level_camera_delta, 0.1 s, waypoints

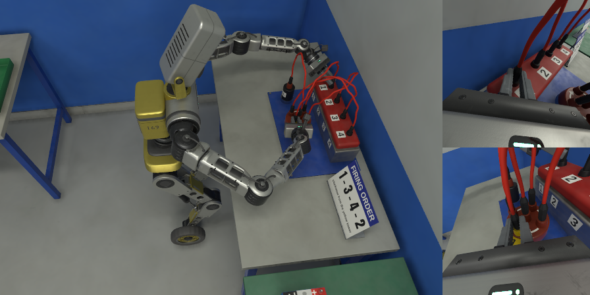R 316 1211 935, 5 41 91, 100 -1 -6, 14. L 499 1180 1134, 65 41 -64, -70 0 -71, 14. Base. Camera 2168, -1 84 55, 100 1 0

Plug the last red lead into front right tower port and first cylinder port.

R500498500498499501486 L500498500500499500486 B501500500
